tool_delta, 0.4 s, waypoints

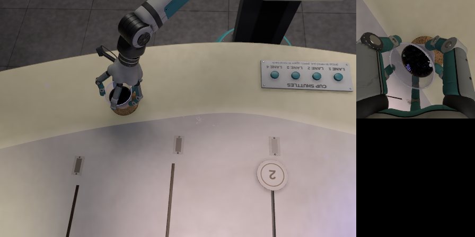R -246 772 364, -38 87 -32, 91 41 1, 81, tips 0 -54 146, 41 -14 147, 28 38 146, -27 37 147, -53 -17 147. Camera 829, -6 94 33, 100 7 0

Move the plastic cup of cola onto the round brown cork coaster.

R499499498500501499506t500496500i504499500m502504500r498504500l496498500
